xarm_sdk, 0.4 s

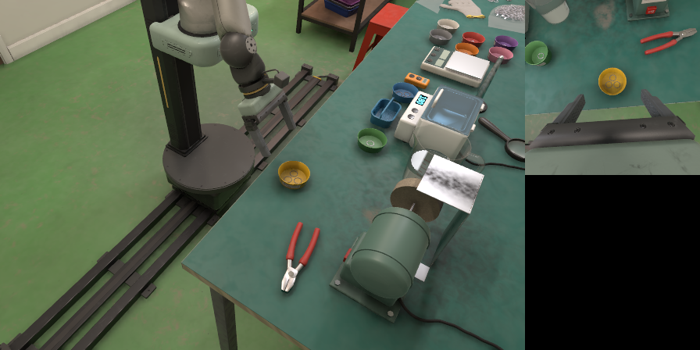R 527 -310 117, 50 0 -86, 0 -100 0, 104. Camera 853 -890 742, -35 56 -75, 83 56 3
arm.set_servo_cartesian([527.3, -310.3, 116.8, 180.0, -30.3, 0.0])
arm.set_gripper_position(800)

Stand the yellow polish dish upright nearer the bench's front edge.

finish()
